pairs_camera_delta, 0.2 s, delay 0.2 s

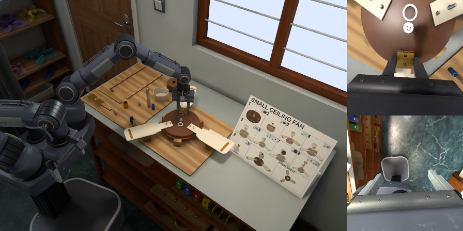R -338 161 992, 1 72 69, -39 64 -66, 110. L 52 -33 1623, 2 73 68, -98 -10 14, 39. Base. Camera 1201, -1 -72 -69

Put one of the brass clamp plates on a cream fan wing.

R: position x=+0 y=+0 z=+0 rotation rx=+0.0 ry=+0.0 rz=-0.1 | L: position x=+0 y=+3 z=+2 grip=+18 | base forward=+0 left=+0 turn_left=+0.0
